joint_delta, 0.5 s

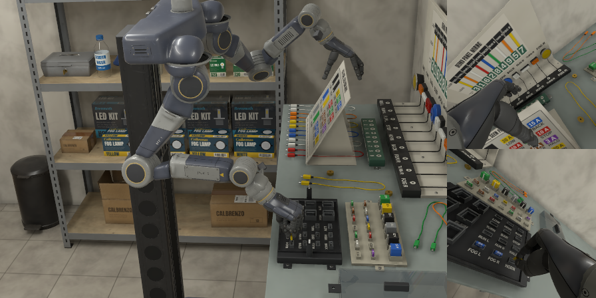R joints -13 -28 23 115 13 -48 -3, 354 -273 53, 7 -1 -100, 99 -10 7, 0, tips 14 39 124, 16 52 126, 6 45 63, -10 42 56, -22 41 51. L joints 56 58 -50 105 46 -97 19, 509 302 322, 0 0 -100, -100 0 0, 96, tips 15 12 123, 21 -106 124, 4 -106 125, -13 -107 122, -28 -104 102. Torso joints 730. Base. Camera 406 -1758 1035, -14 89 -43, 99 13 -5

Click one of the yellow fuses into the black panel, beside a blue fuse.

R501498497490501512499500t504523491i504478490m500500500r500500500l500500500 B500500500
